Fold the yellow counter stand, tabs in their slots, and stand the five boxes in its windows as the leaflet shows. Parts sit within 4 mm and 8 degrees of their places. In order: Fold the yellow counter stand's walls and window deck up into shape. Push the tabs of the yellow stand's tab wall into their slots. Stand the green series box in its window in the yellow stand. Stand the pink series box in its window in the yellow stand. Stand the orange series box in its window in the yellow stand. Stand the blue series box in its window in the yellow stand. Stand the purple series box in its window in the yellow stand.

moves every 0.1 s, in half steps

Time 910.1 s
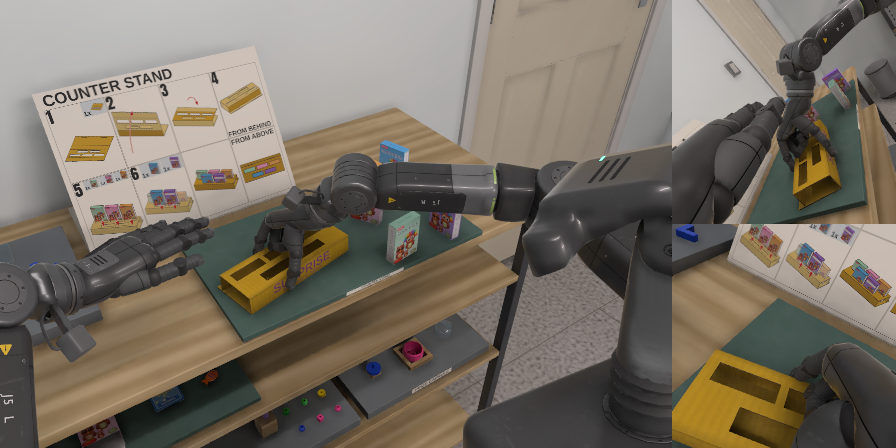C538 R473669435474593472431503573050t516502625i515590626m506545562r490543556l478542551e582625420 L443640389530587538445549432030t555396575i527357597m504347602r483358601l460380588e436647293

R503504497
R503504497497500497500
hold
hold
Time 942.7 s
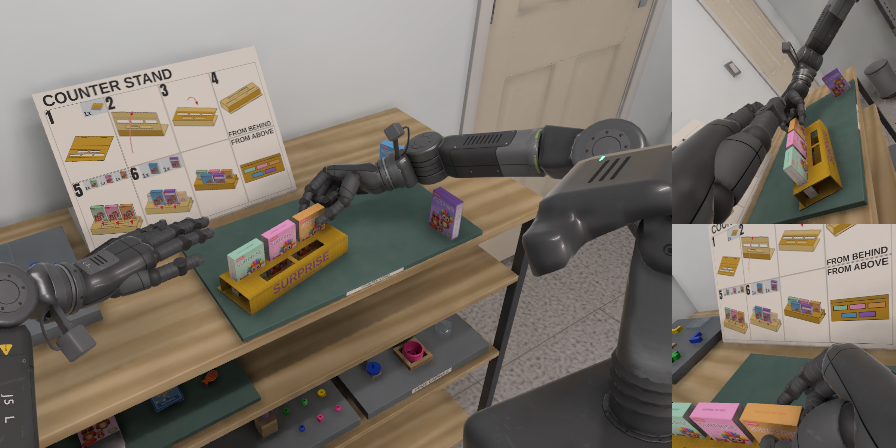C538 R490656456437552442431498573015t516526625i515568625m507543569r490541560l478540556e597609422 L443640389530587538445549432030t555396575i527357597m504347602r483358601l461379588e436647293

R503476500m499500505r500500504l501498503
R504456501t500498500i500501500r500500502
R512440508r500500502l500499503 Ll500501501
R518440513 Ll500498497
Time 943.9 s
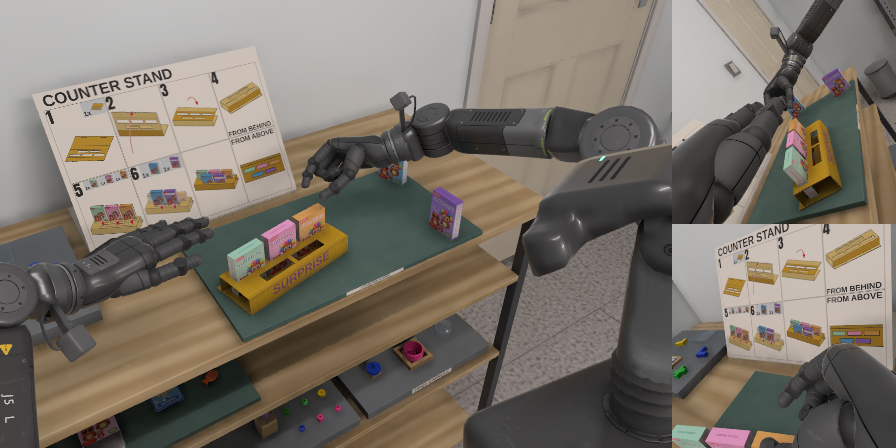C538 R491643459436552443432497573017t515524625i515569625m506543574r490540566l478539559e597603420 L443640389530587538445549432030t555396575i527357597m504347602r483358601l461380588e436647293

R481476521512512511500
R475464531516518515500 Lr500501500
R469454540518522519500 Lr499497496
R470444551522528520500
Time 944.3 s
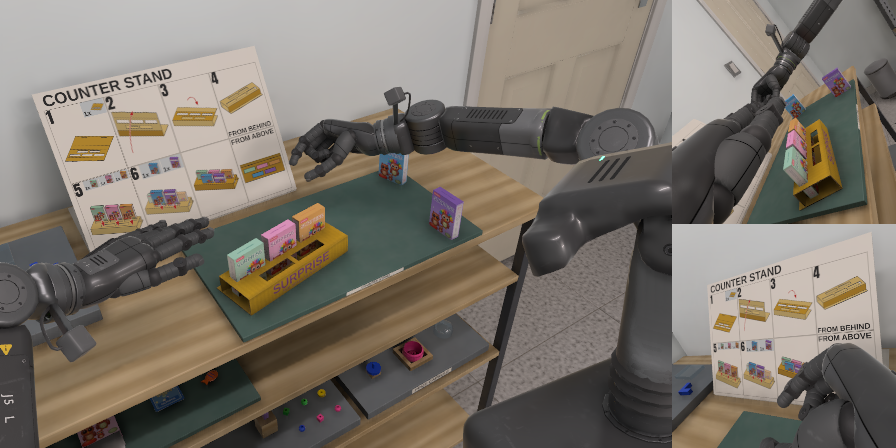C538 R485636467425550458443481580017t515524625i515569625m506543574r490540566l478539559e596604420 L443640389530587538445549432030t555396575i527357597m504347602r483359603l461380588e436647293

R473438559524534522500
R481432569524542522500
R491432578521548519500 Lr500497496
R507432587518552516500
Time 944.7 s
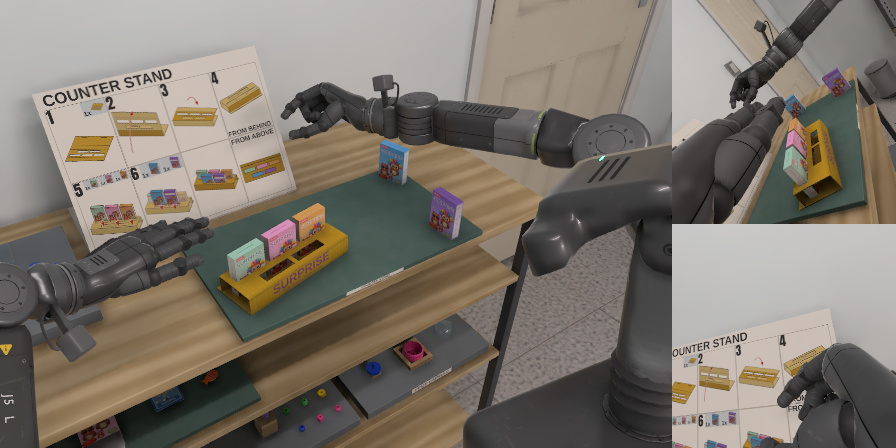C538 R481623483411544490471462588017t515524625i515569625m506543574r490540566l478539559e594607421 L443640389530587538445549432030t555396575i527357597m504347602r483358601l461380588e436647293

R521440590512556514500
R540450593508562510500e490530505
R557466592502564504500e485532508
R574486588491564498500e487532505
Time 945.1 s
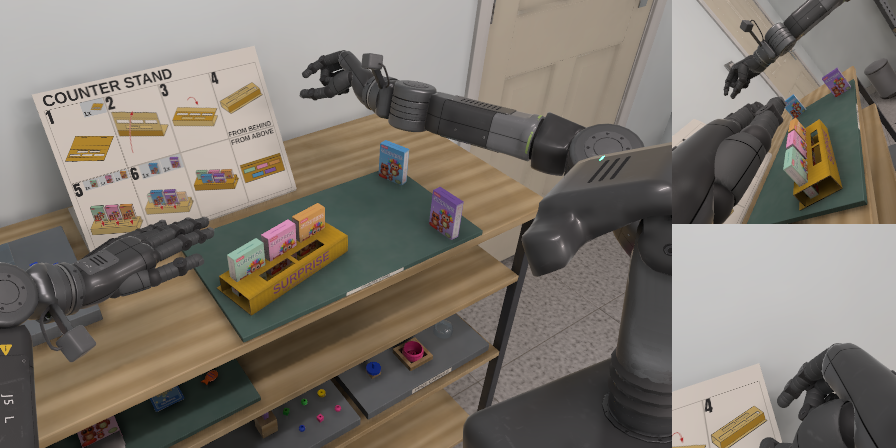C538 R489614503413540529511458590017t515524625i515569625m506543574r490540566l478539559e593612422 L443640389530587538445549432030t555396575i527357597m504347602r483358601l461379588e436647293

R582506577484560494500e485526502
R588526564475558488500e482522499
R590540549470552486500e486522498
R591554534464548483500e486522498
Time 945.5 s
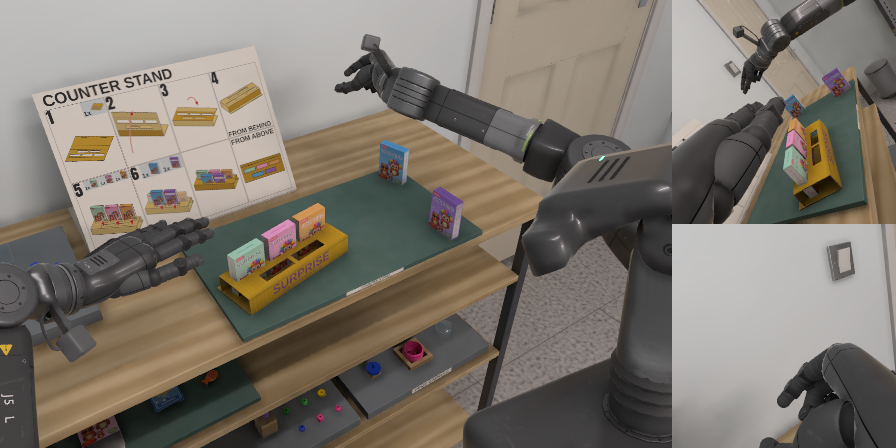C538 R507621516432553550542472586017t515524625i515569625m506543574r490540566l478539559e591616422 L443640389530587538445549432030t555396575i527357597m504347602r483358601l461379588e436647293

R586562518462540482500e487520499
R578566503459534482500e487518496
R572564492459526482500e490516499
R560560484462520485500e490514499
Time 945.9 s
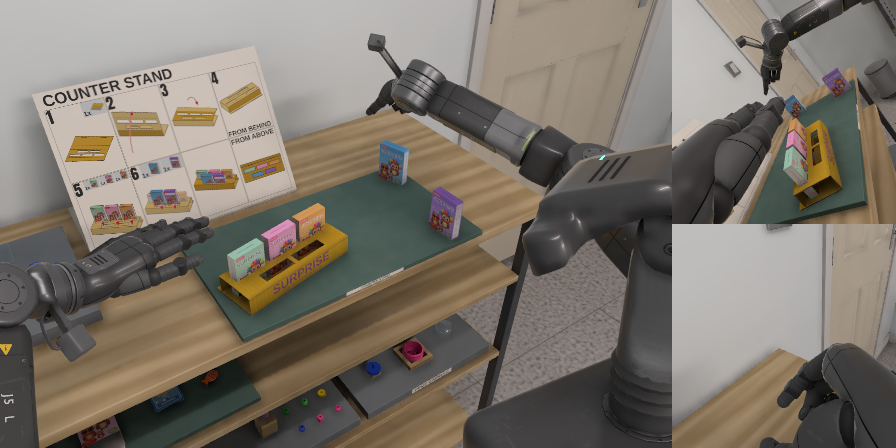C538 R522635517451574545558489581017t515524625i515569625m506543574r490540566l478539559e590620423 L443640389530587538445549432030t555396575i527357597m504347602r483358601l460379588e436647293

R549550482467516486500e488512495
R537540480473512489500e487508496
R526528483480506492500e489508498
R518514489487504496500
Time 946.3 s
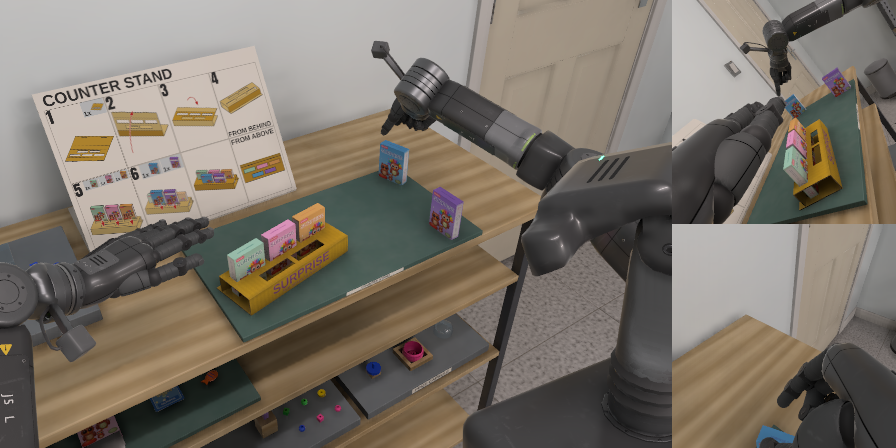C538 R529643513459584535563499577017t515524625i515569625m506543574r490540566l478539559e590622423 L443640389530587538445549432030t555396575i527357597m504347602r483358601l460379588e436647293

R511506494 Ll500501500
Ll500498497
R503498497
hold
hold
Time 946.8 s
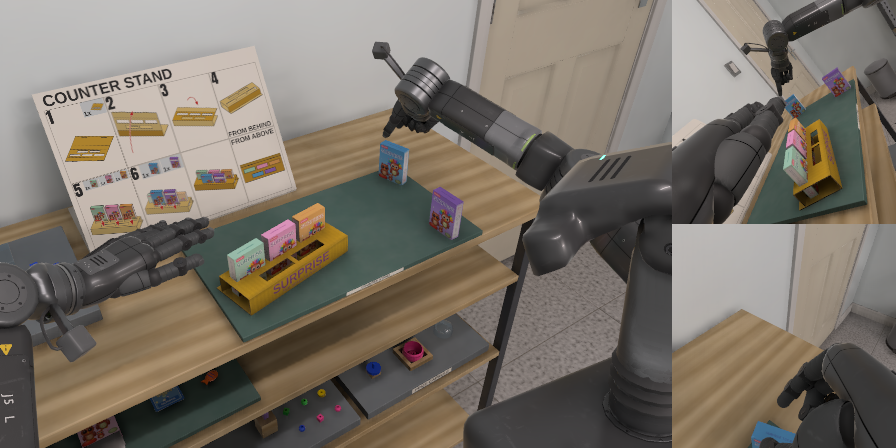C538 R529644513459585534564500577017t515524625i515569625m506543574r490540566l478539559e589622423 L443640389530587538445549432030t555396575i527357597m504347602r483358601l461379588e436647293

hold
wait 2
R506498497
hold
hold
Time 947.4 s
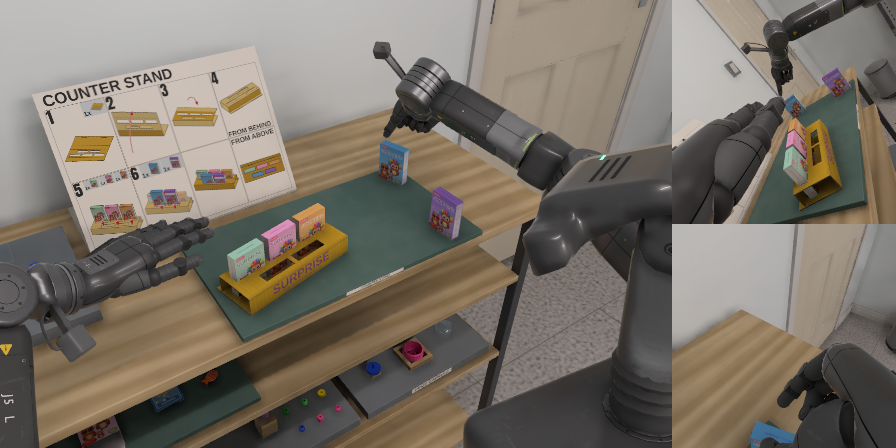C538 R530644513459585534564500577017t515524625i515569625m506543574r490540566l478539559e590622423 L443640389530587538445549432030t555396575i527357597m504347602r483358601l461379588e436647293

hold
R503528500
R503554500
R506560500
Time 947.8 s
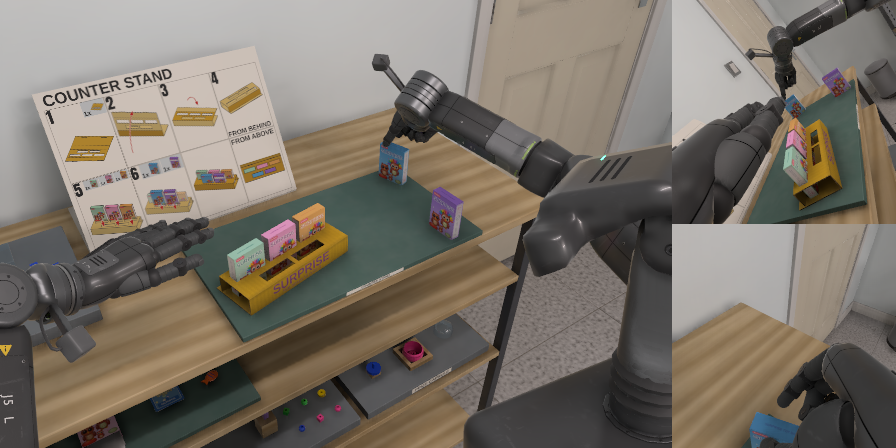C538 R530651513459585534564500577017t515524625i515569625m506543574r490540566l478539559e591625424 L443640389530587538445549432030t555396575i527357597m504347602r483358601l461379588e436647293

R506538500
R503518497
hold
hold
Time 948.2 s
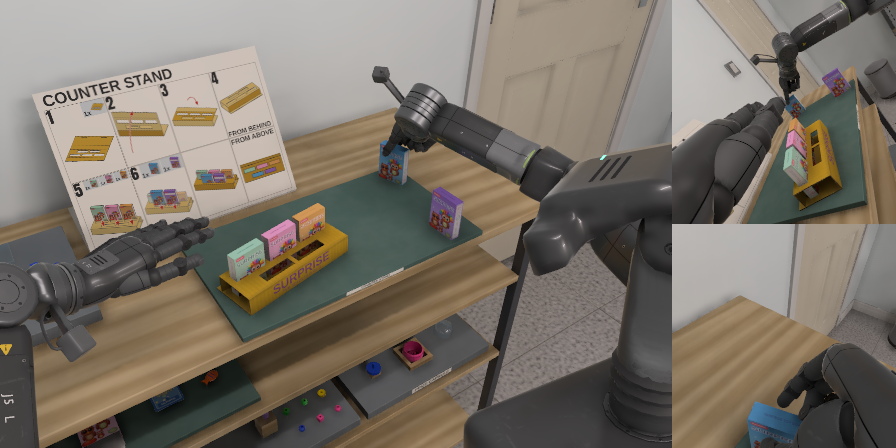C538 R530655513459585534564500577017t515524625i515569625m506543574r490540566l478539559e593628425 L443640389530587538445549432030t555396575i527357597m504347602r483358601l461379588e436647293

Rt500504500i500497500
Rt500506500i500495500
Ll500501501
Rt500505500i500495500 Ll499498497
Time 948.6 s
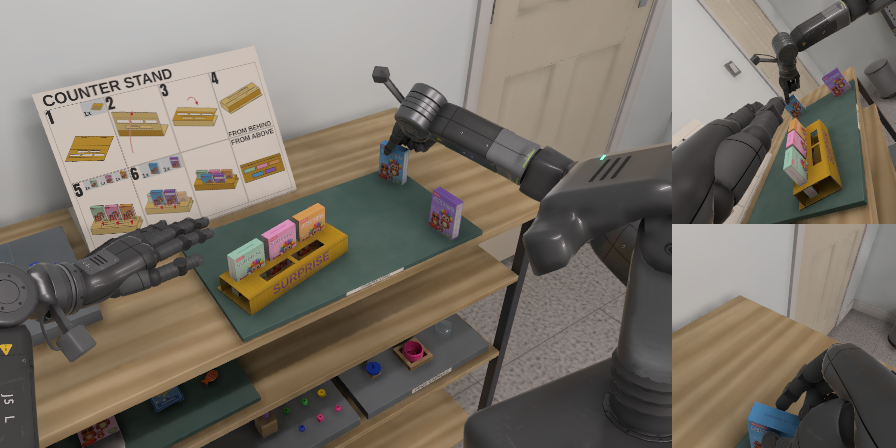C538 R530655513459585534564500577010t515529625i516565626m506543574r490540566l478539559e593628425 L443640389530587538445549432030t555396575i527357597m504347602r483358601l461380589e436647293

Rt500505500i500495500
Rt500505500i500495500
Rt500503500
Rt500504498i500495498
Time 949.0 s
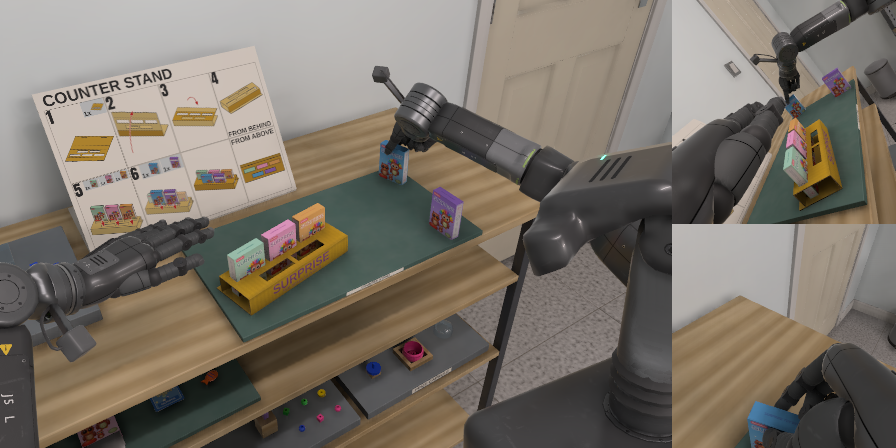C538 R530655513459585534564500577006t515532625i515562626m506543574r490540566l478539559e593628425 L443640389530587538445549432030t555396575i527357597m504347602r483358601l460379588e436647293

Rt500508497i501491497m500500497r500501498l501501498
Rt501512496i502488496r500500497
R503496497i502490497m500500497l501501497
R499482489500494500500i502489497m500500497r500500497
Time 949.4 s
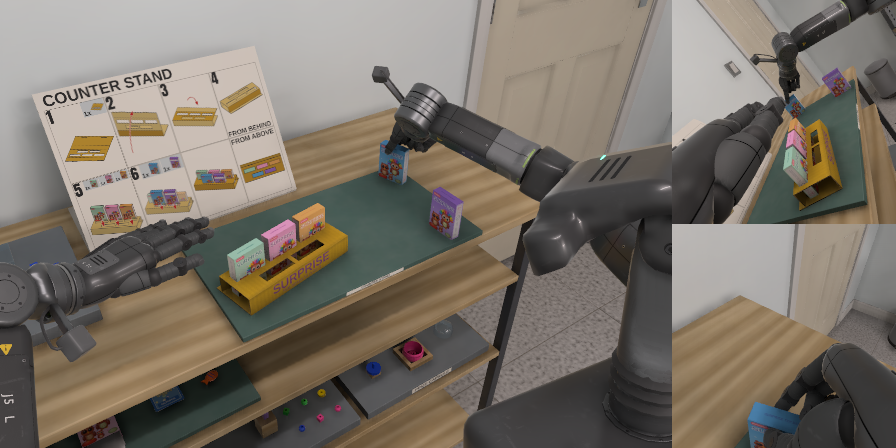C538 R530655513459585534564500577004t515533624i516561625m506544571r490540563l479540557e593628425 L443640389530587538445549432030t555396575i527357597m504347602r483358601l460379588e436647293

R493468475501488501500m500500497r500500497l500500498
R485460451503478503500m500500497r500500497l500500498
R474462428504468504500
R470464414506462505500m500500497r500500497l500501498
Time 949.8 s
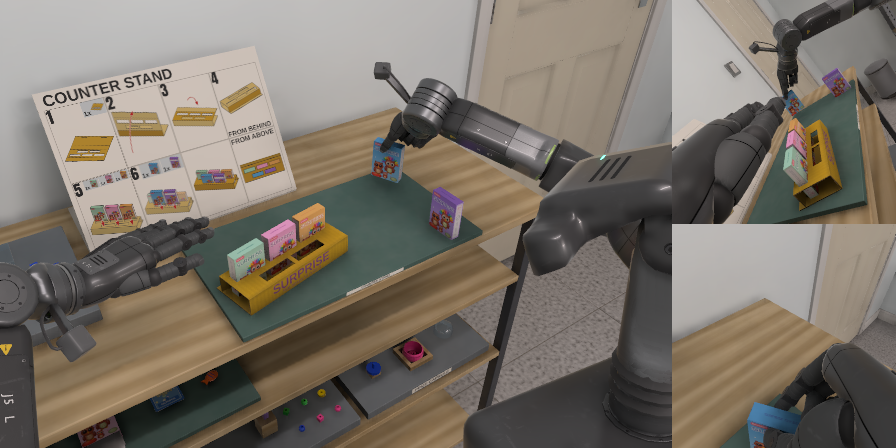C538 R525647502452583528550499587004t515533624i516561626m506544568r490540560l479540554e601627427 L443640389530587538445549432030t555396575i527357597m504347602r483358601l460379588e436647293

R467466411506460505500 Lr500501500
R466468410504460504500 Lr500497496
R464468408504460504500m500500497r500501498l500501498
R464468408504460504500 Ll500501501
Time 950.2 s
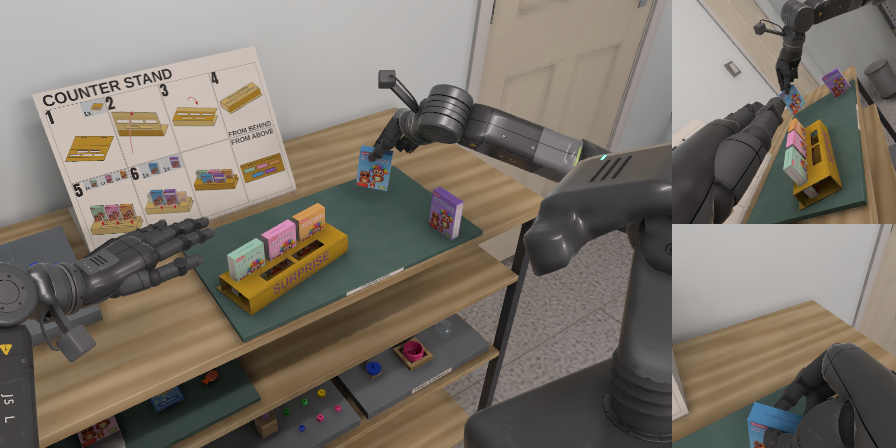C538 R517641483444581518525496597004t515533624i516561626m506544565r491541557l478541552e611627429 L443640389530587538445549432030t555396575i527357597m504347602r483358602l460379588e436647293

R465466411506458505500 Ll500498497
R465466411506458505500m500501499r499501499
R465468411506460505500
R463466410504460504500
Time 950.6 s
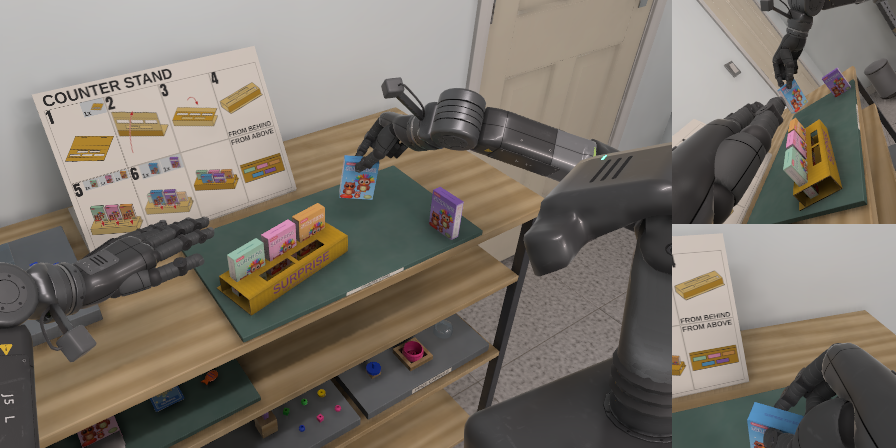C538 R509635465438578504497492600005t515533624i516561626m506545563r490542556l478542551e615627429 L443640389530587538445549432030t555396575i527357597m504347602r483358601l461379588e436647293

R463466410503460506500r500502499l500500499
R463466410503460506500
R463468410506458505500
R459472409506458505500
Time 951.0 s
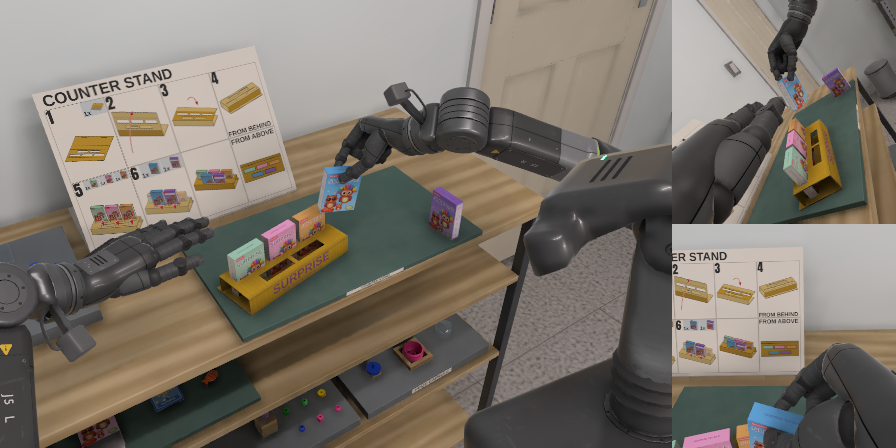C538 R501629447437577489469488594005t515533624i516561626m506545563r490543555l478542551e614626429 L443640389530587538445549432030t555396575i527357597m504347602r483358601l461379588e436647293

R455484413506460505500
R445508426506462505500
R435532441506460505500
R431554459504460504500
